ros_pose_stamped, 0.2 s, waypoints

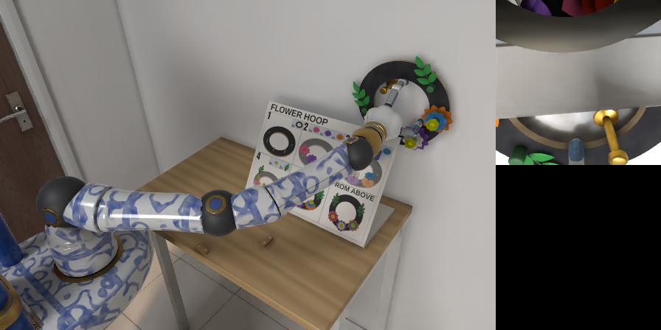R 769 -441 317, 100 3 5, -5 84 54, 112, tips 0 -68 145, 56 29 147, -55 29 146. Base. Camera -163 -756 777, 61 57 -56, 64 -77 -8
pose: {position: {x: 0.7689, y: -0.4405, z: 0.3174}, orientation: {x: 0.185, y: 0.665, z: 0.216, w: 0.690}}
gripper: {position: 0.1123}
thumb: {thumb_x: 0.0000, thumb_y: -0.0677, thumb_z: 0.1451}
index: {index_x: 0.0561, index_y: 0.0290, index_z: 0.1473}
middle: {middle_x: -0.0546, middle_y: 0.0286, middle_z: 0.1456}
base: {forward: 0.0000, left: 0.0000, turn_left: 0.000}

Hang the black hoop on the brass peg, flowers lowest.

pose: {position: {x: 0.7690, y: -0.4407, z: 0.3180}, orientation: {x: 0.185, y: 0.665, z: 0.216, w: 0.690}}
gripper: {position: 0.1421}
thumb: {thumb_x: 0.0000, thumb_y: -0.0910, thumb_z: 0.1377}
index: {index_x: 0.0735, index_y: 0.0439, index_z: 0.1413}
middle: {middle_x: -0.0724, middle_y: 0.0437, middle_z: 0.1401}
base: {forward: 0.0001, left: 0.0000, turn_left: 0.000}
